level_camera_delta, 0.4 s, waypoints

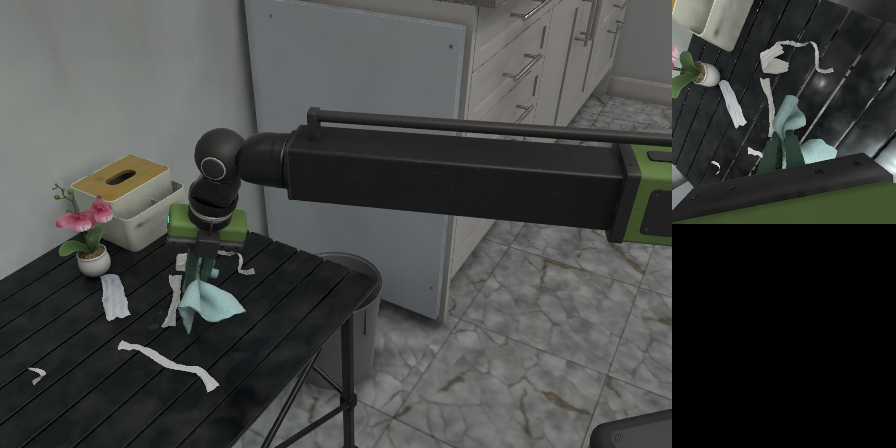R -241 628 770, -31 94 12, 94 28 21, 8. Camera 1208, -1 56 83, 100 2 0

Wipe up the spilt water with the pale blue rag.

R500489500499500499497
